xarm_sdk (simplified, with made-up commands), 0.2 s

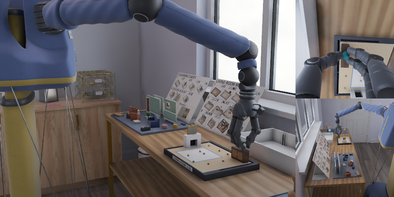R 809 -706 97, -5 -2 -100, -98 -20 5, 9, tips 0 -17 175, 15 15 177, -15 14 177. Base. Camera 196 -1858 508, 19 96 -18, 98 -20 -2
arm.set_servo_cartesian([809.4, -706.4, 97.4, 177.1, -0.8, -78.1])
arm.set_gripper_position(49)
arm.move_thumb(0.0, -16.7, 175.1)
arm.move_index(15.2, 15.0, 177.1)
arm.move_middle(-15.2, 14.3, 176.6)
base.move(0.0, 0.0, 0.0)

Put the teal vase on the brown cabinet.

arm.set_servo_cartesian([809.0, -706.2, 91.2, 177.1, -0.8, -78.1])
arm.set_gripper_position(0)
arm.move_thumb(0.0, -6.2, 170.8)
arm.move_index(15.2, 5.4, 173.3)
arm.move_middle(-15.2, 6.9, 173.8)
